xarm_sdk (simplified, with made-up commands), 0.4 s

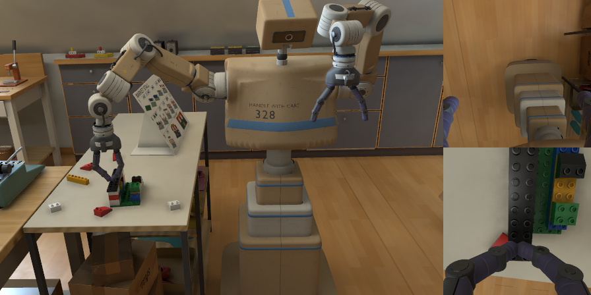R 372 -573 100, 0 0 -100, -12 99 0, 0, tips 0 -6 144, 0 6 146. L 388 128 293, 0 0 -100, 0 -100 0, 126, tips 0 75 146, 0 -74 147. Base. Camera 1529 -171 666, -93 -4 -38, -3 100 -3
right.set_servo_cartesian([372.2, -572.8, 100.3, 179.7, -0.1, -173.0])
right.set_gripper_position(0)
right.move_thumb(0.0, -6.5, 144.2)
right.move_index(0.0, 6.0, 145.6)
left.set_servo_cartesian([387.7, 128.5, 293.0, -179.9, 0.1, 0.0])
left.set_gripper_position(850)
left.move_thumb(0.0, 74.6, 146.0)
left.move_index(0.0, -74.0, 146.6)
base.move(0.0, 0.0, 0.0)

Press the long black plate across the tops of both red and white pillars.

right.set_servo_cartesian([365.4, -572.7, 98.6, 176.6, 0.1, -172.5])
right.set_gripper_position(248)
right.move_thumb(0.0, -29.0, 146.0)
right.move_index(0.0, 28.1, 146.6)
left.set_servo_cartesian([388.0, 128.5, 292.7, -179.9, 0.1, 0.0])
